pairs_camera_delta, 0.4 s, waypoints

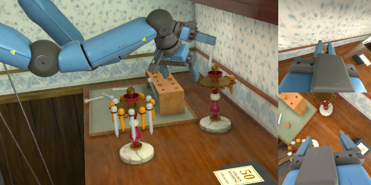R 132 -56 1048, 35 59 73, 86 11 -50, 94. L 288 -205 1290, 92 33 -20, -31 32 -90, 20. Base. Camera 637, -8 -93 -36

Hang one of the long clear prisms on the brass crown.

R: position x=+0 y=+0 z=+0 | L: position x=+42 y=+19 z=-21 rotation rx=-0.1 ry=+4.9 rz=-6.9 grip=-12 | base forward=+0 left=+0 turn_left=+0.0
